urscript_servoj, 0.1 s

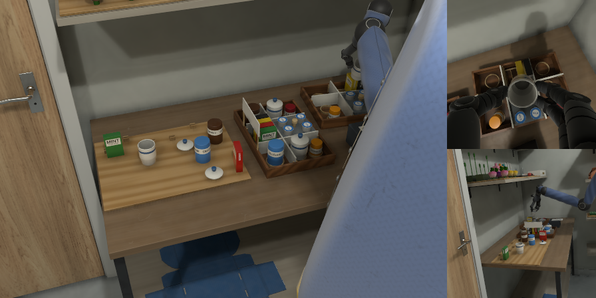R joints 15 22 52 89 25 -91 70, 526 -974 182, 22 -33 -92, -86 -51 -3, 46, tips 0 -35 176, 15 35 178, -15 33 178. Torso joints 933. Base. Camera 2 521 1021, 48 -62 -63, -80 -60 -2
servoj([0.2556, 0.3773, 0.9089, 1.5530, 0.4362, -1.5936, 1.2243])
rq_move(178)
set_thumb([0.000, -0.035, 0.176])
set_index([0.015, 0.035, 0.178])
set_middle([-0.015, 0.033, 0.178])
set_torso([0.933])
set_base([0.000, 0.000, 0.0000])

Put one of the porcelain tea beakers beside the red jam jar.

servoj([0.2500, 0.4586, 0.9339, 1.4521, 0.4606, -1.6661, 1.2506])
rq_move(204)
set_thumb([0.000, -0.018, 0.172])
set_index([0.015, 0.021, 0.175])
set_middle([-0.015, 0.021, 0.175])
set_base([0.000, 0.000, -0.0001])
